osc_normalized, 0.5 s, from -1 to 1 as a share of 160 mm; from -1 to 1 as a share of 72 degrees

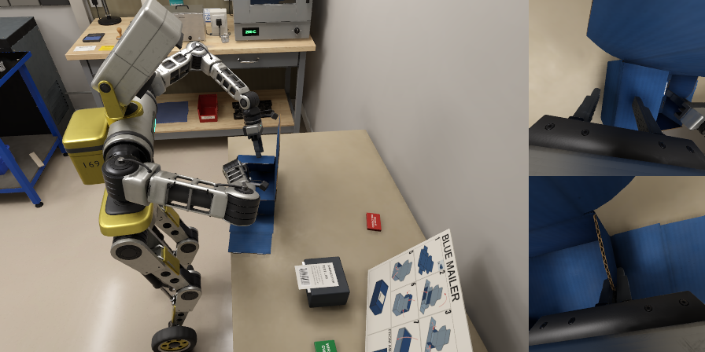R 396 -81 17, 31 -8 -95, -24 -97 0, 3. L 455 155 101, 12 -38 -92, -29 -90 33, 57. Base. Camera 276 -885 945, 14 72 -68, 98 -19 0

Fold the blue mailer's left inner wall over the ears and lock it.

[0.000, 0.000, 0.000, 0.000, 0.000, 0.000, 0.99, -0.018, -0.119, -0.235, 0.127, -0.100, 0.040, 0.06, 0.000, 0.000, 0.000]
